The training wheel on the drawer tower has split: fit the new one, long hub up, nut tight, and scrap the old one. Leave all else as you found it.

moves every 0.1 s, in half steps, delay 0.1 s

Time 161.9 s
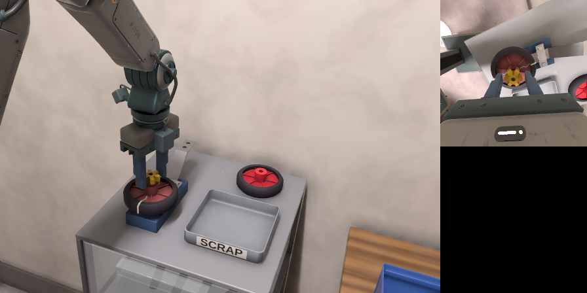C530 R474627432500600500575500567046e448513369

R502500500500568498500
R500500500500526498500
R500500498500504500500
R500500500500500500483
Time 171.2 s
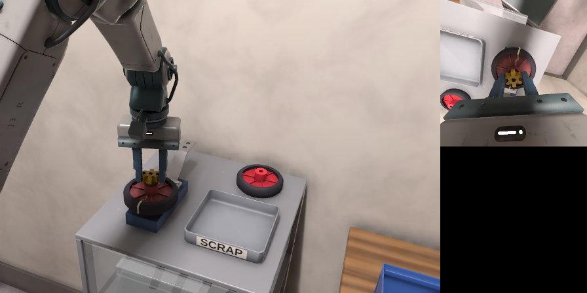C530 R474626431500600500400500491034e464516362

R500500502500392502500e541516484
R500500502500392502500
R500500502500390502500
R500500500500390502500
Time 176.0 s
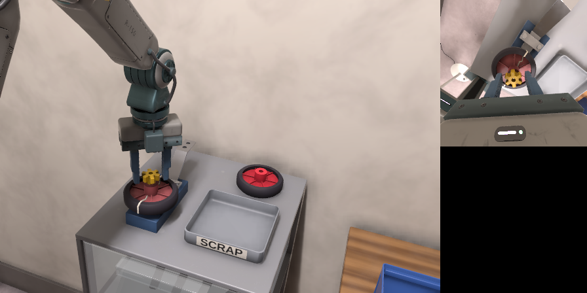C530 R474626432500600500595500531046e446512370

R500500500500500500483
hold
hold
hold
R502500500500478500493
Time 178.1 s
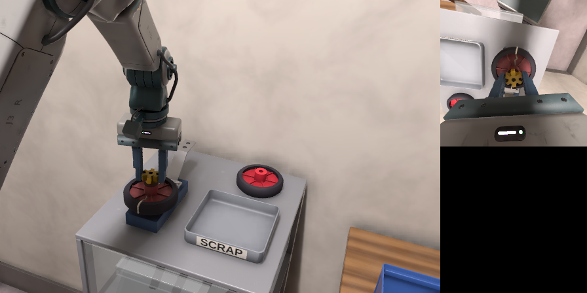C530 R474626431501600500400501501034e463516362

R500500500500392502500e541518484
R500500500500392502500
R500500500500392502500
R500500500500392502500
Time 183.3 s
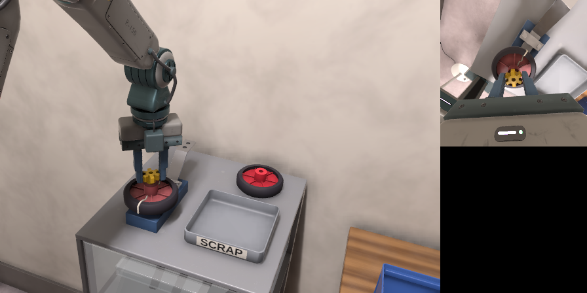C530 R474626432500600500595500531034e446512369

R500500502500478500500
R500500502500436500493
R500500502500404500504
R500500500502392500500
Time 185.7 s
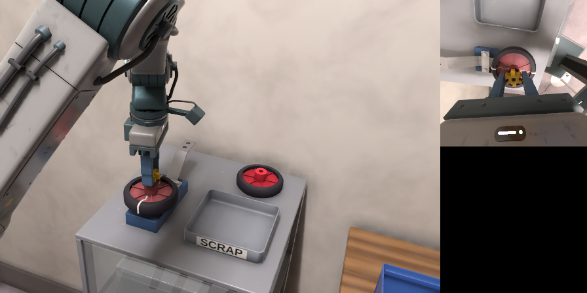C530 R474626432500600500497500400034e478522356

R500494500
hold
hold
R500482500
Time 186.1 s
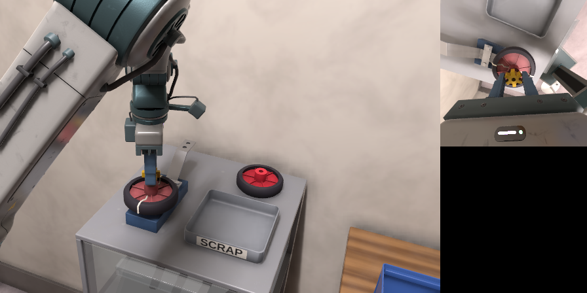C530 R474625432500600500509500400034e480523355

R502466504
R517470517
R536486534
R560506559
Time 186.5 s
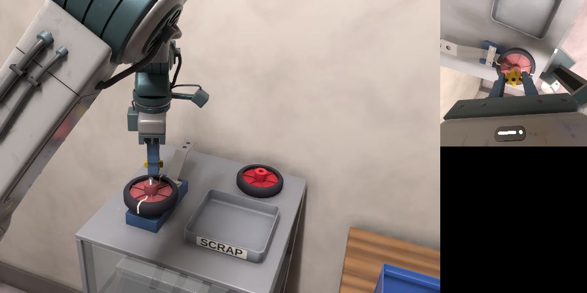C530 R476620434500600500509500400034e479523354

R575518576e549564555
R581536581
R579552580
R568570570
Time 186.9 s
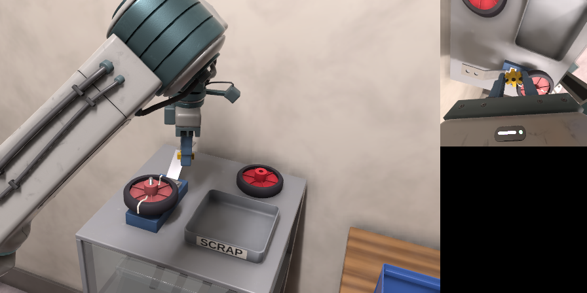C530 R492625449500600500509500400034e488535365

R557584557
R536586536
R517578519
R506556506
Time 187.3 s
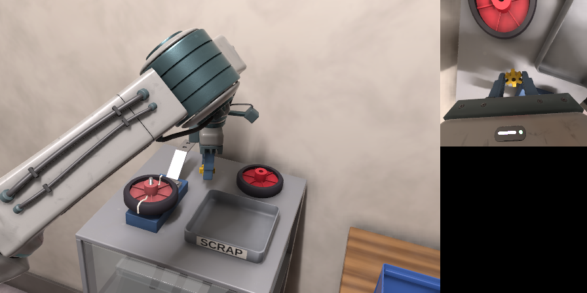C530 R502644460500600500509500400034e494553379

R500536502
R500516500500500500500
hold
hold
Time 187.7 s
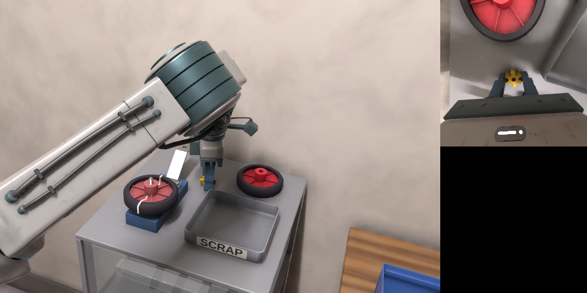C530 R503648460500600500509500400034e495555380

R500502498500500500512
hold
hold
R500500500
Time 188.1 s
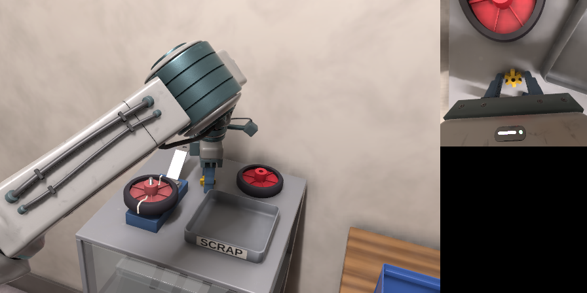C530 R503649460500600500509500400046e495555380

R500488500
R500466500
R498436498500498500500e495476484
R494410494500496500500
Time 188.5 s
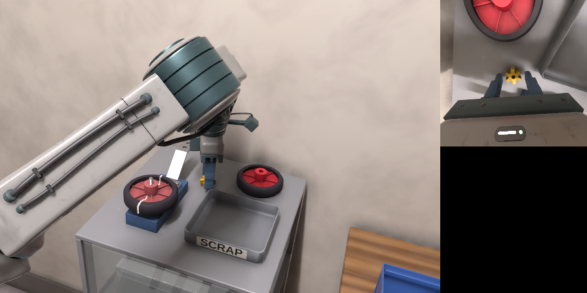C530 R503644460500600500509500400046e494553379

R483402481500496500500
R464408464500494500500
R443426443500494502500
R428444428500492502500
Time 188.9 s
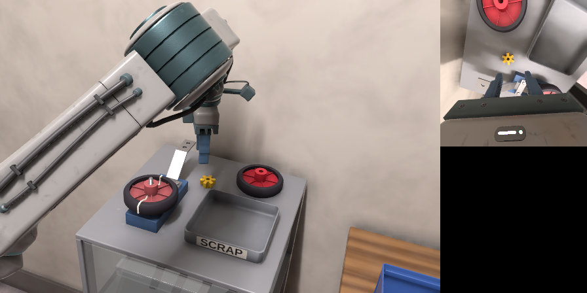C530 R497624455501600501513500401046e491542372

R419464419498492500500e468432430
R415484415498492500500
R425500424
R445512443500496502500
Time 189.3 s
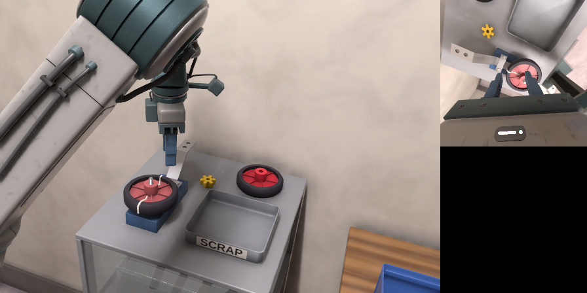C530 R480618438501600500518500402046e484527358

R466530466
R485554485498498502500
R496562496498498500500
R498554500
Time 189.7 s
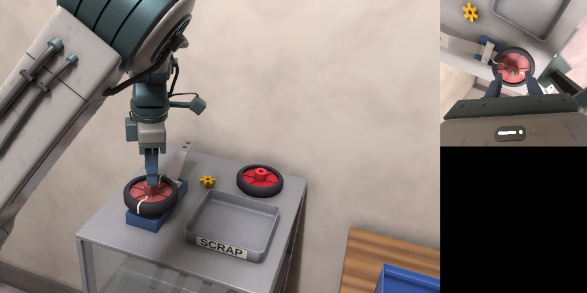C530 R474626431500600500520500402046e481524354

R500532500
R500514500
hold
hold
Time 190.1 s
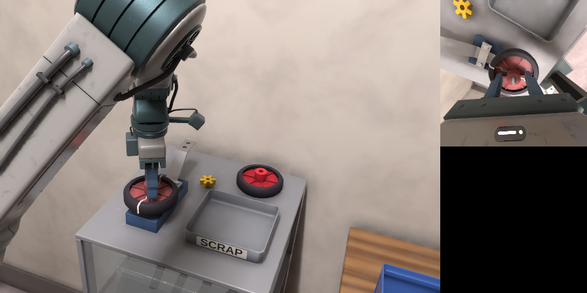C530 R474632432500600500520500402046e483527358

hold
R500500500500500500460
R500500500500500500460
R500500500500500500466
hold
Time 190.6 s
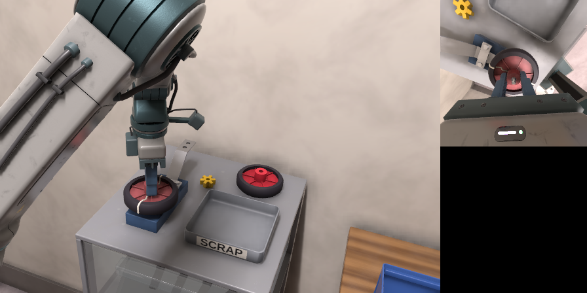C530 R474632432500600500520500402027e483527358

R500488500
R500464500
R500442500
R500428500e484478471
R506432500
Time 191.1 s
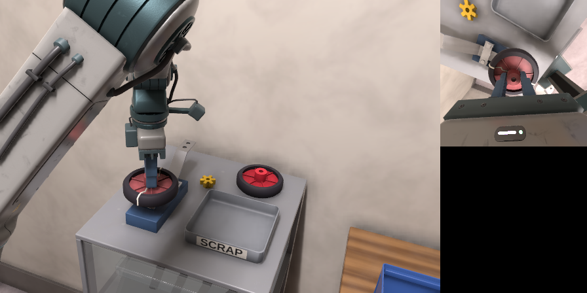C530 R474626431500600500521500402027e481524355

R516448497500498500500
R540474494500496502500
R573502488500494502500
R601524484500494500500
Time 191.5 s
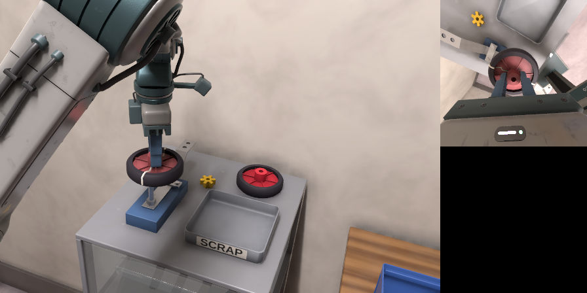C530 R478615431500600500522500402027e480522350

R617538479500492500500
R617546479500490500500
R617550479500490498500
R597546484500492498500
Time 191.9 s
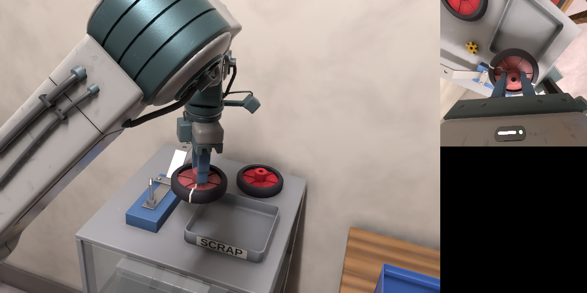C530 R501622427499600500528500404027e490530346

R569538488e538542492
R540526494e524528495
R516512497e508510498
hold
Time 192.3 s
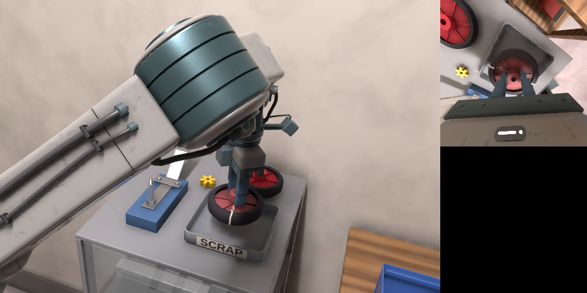C530 R517630424500600500531500405027e498539345

hold
hold
R494512496
R490528493
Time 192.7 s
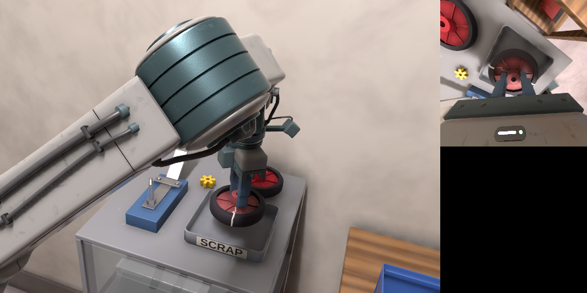C530 R518631424500600500531500405027e498539345

R492542494
R498546498
R500538500
R500524500502498500500
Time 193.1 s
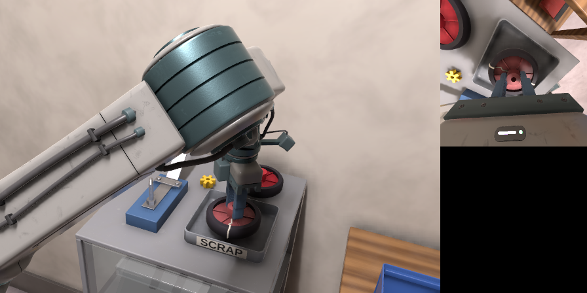C530 R516640423500600499531499405027e500542347

R500512498
R500504498500500500500
R500500500
hold
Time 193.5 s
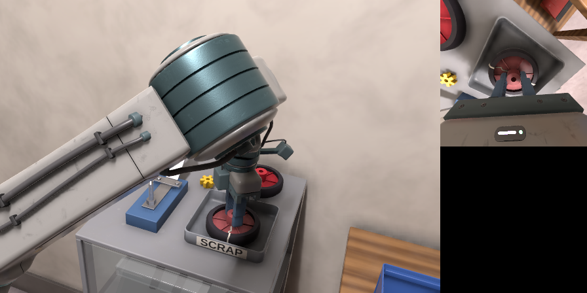C530 R516642423500600500532500405027e501543347

R500500500500500500525
hold
hold
hold
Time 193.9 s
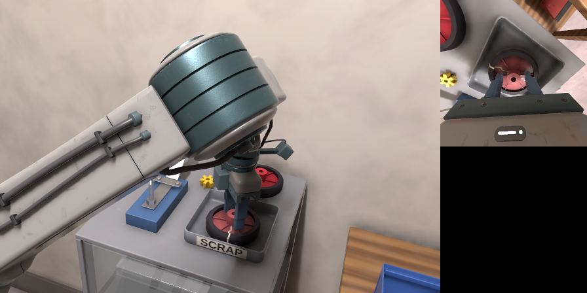C530 R516642423500600500532500405053e501543347

R500496500
R500482502
R500466504
R507464516500506500500
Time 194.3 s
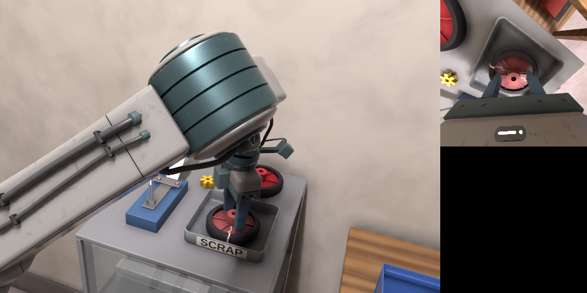C530 R516641423500600500532500405052e500542347

R514470535500514500500
R528480564500526500500
R537490588500538500500
R542498602500548500500e507554592
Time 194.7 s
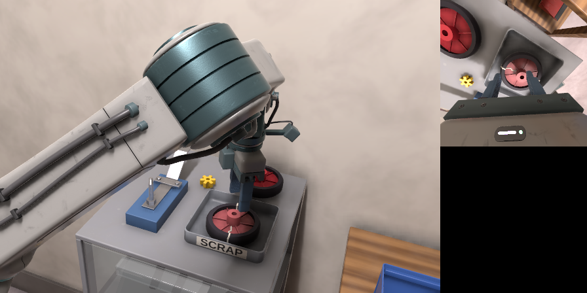C530 R519634431500600500522500402052e499542352

R544500608500552500500
R544504604500548500500
R540504596500542498500
R532506574500530498500
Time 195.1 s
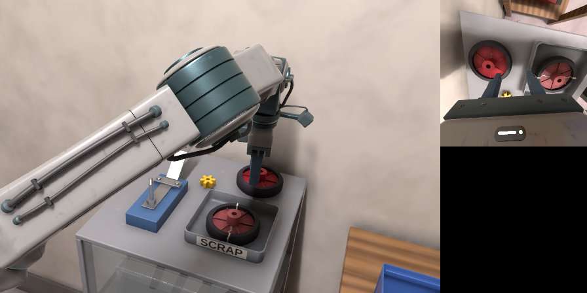C530 R528634453499600500486500401052e499555373

R523504551500516498500
R511502523502506498500
R504500508502502498500
hold
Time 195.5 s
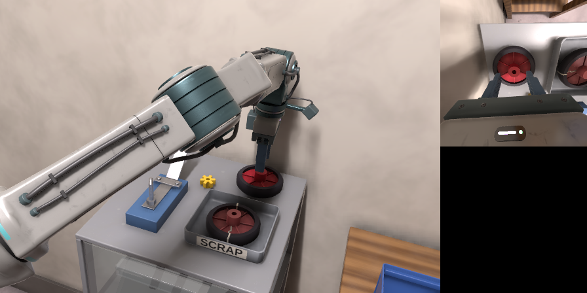C530 R533635465500600500472500404052e496565386

R500500500500500500500
R498504500
R500516496
R502532494
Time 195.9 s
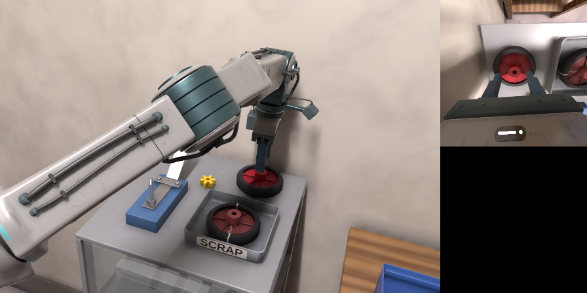C530 R533635465500600500472500404052e496565386

R502538496
R500534500
R500520500
R500508500
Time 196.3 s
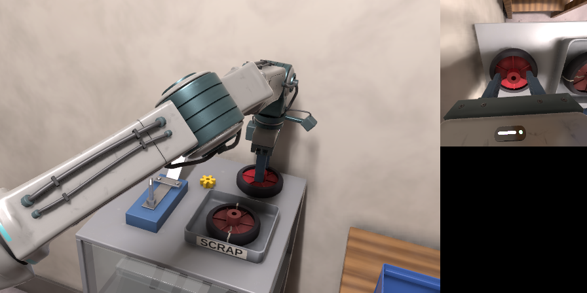C530 R534642464500600500472500404052e497567385

hold
hold
R500500500500500500460
R500500500500500500460
R500500500500500500460
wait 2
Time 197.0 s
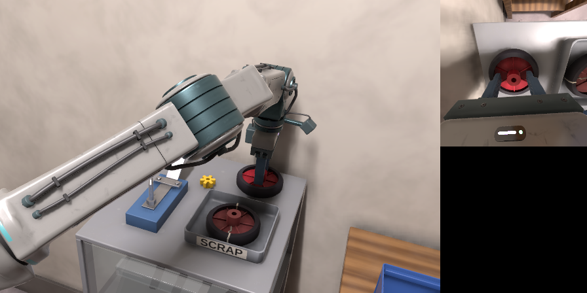C530 R534643464500600500472500404052e497568386

R500498500500500500460
R500498500500500500490
R500498500500500500490
R498490498500500500490
R496472498500498500500
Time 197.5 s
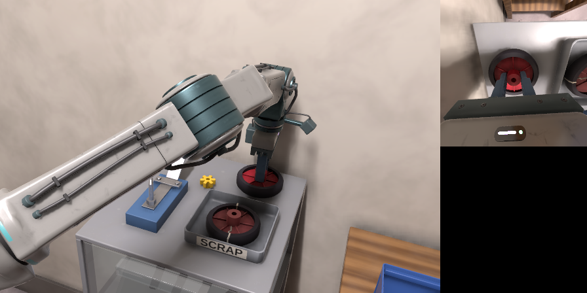C530 R534643464500600500472500404027e497568386

R483458491500496500500
R459454476500492500500e502446462
R432454462500486500500
R411450451500480500500
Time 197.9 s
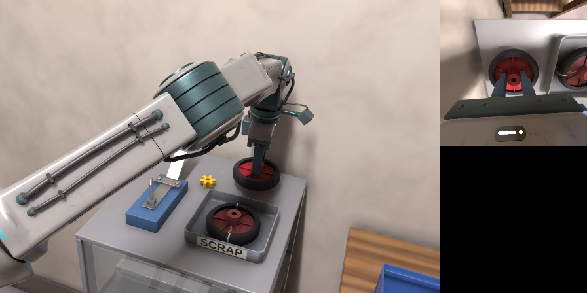C530 R529636462500600500475500403027e497561382

R399448446500476502500
R395448444500474502500
R397452444500472502500
R395454444498470502500e467434442
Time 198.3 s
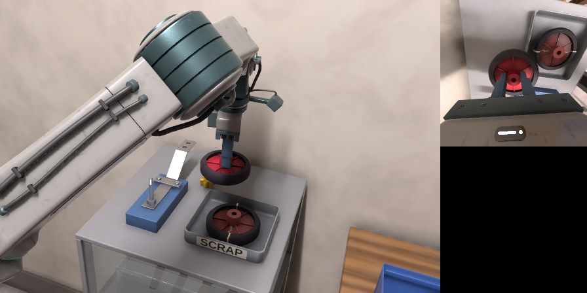C530 R509626451501600501491501400027e493542368

R394456442498472502500e463438444
R394458442500474500500e457440446
R403466448500478500500
R417478457498484502500
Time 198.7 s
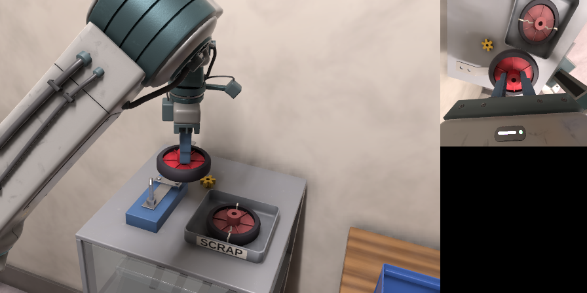C530 R487617439501600501511501401027e484527356

R442494471498490502500
R471514486500494502500
R488520495500496502500
hold
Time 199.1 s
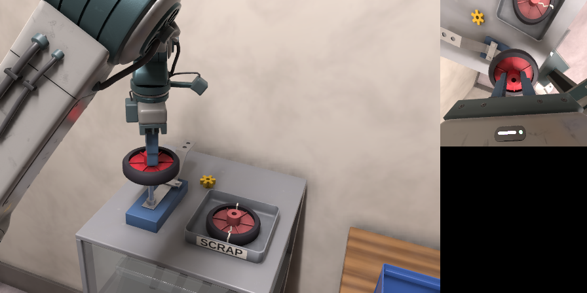C530 R474616432500600500520500402027e479522351

hold
hold
hold
hold
R502504500
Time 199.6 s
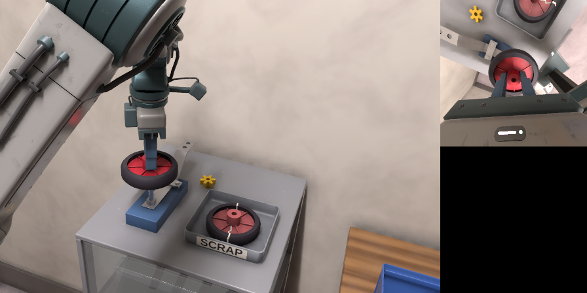C530 R474617432500600500521500402027e479522352

R504508500
R504510500
R500510500
R500510500
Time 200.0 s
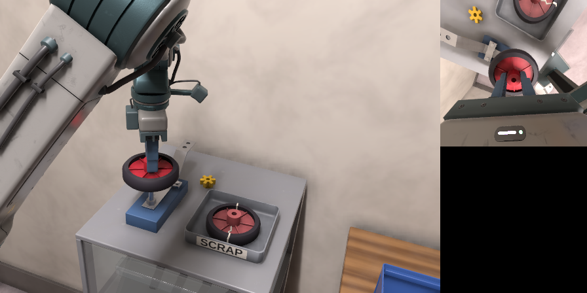C530 R474619432500600500521500402027e480523352

R500510500
R500506500
hold
hold
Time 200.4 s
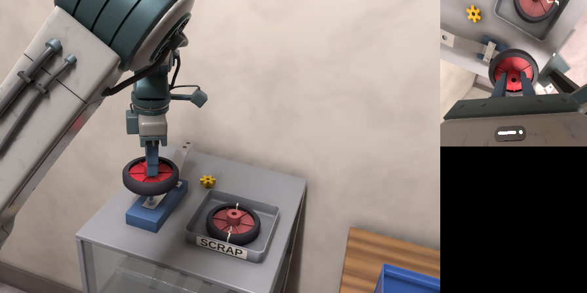C530 R474621432500600500521500402027e481524353

R500516500
R500532500
R500542500
R500542500
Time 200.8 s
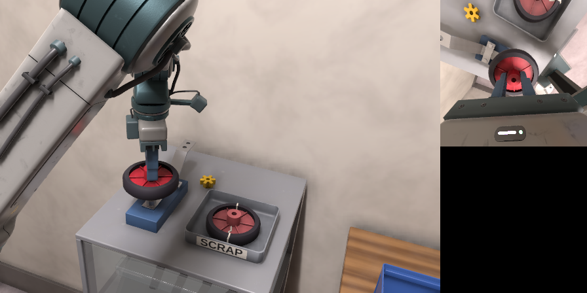C530 R474624432500600500521500402027e482525354

R500536500
R500524500
R500512500
hold
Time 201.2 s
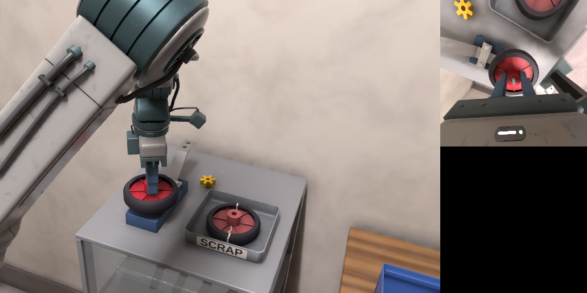C530 R474632432500600500521500402027e484528357

hold
R500500500
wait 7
R500500500500500500519
hold
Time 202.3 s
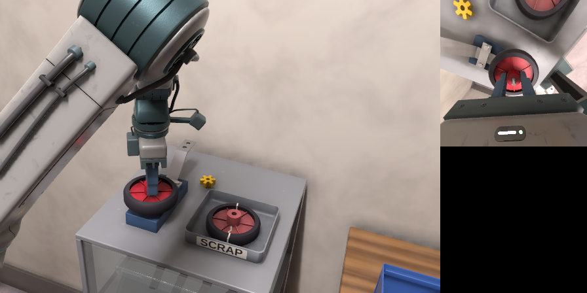C530 R474632432500600500521500402030e484528357

hold
hold
R500494500
R500476500
R500456500
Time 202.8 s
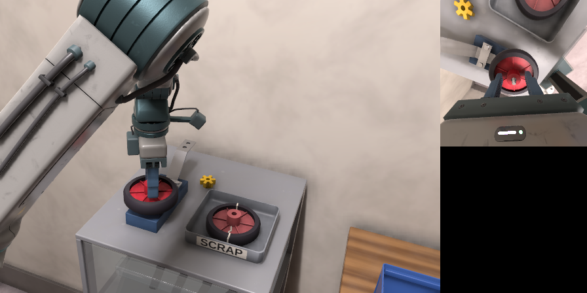C530 R474630432500600500521500402046e483527357

R502438500
R508436506500502500500
R525452525500504500500
R545474547500504500500
